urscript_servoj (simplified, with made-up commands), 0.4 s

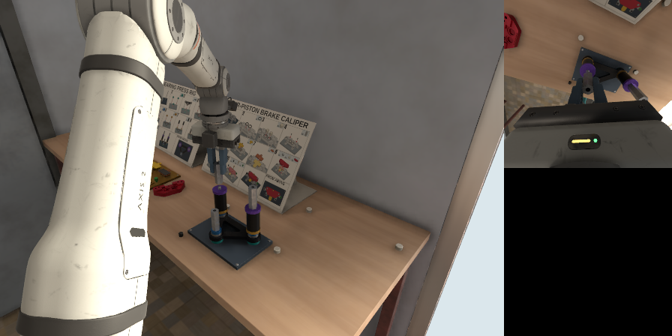R joints -32 33 87 0 60 -167, 557 316 180, 0 0 -100, 33 -94 0, 17. Torso joints 519. Base. Camera 46 -217 571, 68 56 -47, 63 -78 -1
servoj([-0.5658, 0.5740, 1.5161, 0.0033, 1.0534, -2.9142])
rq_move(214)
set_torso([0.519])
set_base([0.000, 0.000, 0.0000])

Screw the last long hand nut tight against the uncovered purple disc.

servoj([-0.5648, 0.5856, 1.5169, 0.0034, 1.0410, -2.9430])
rq_move(255)
set_base([0.000, 0.000, 0.0006])
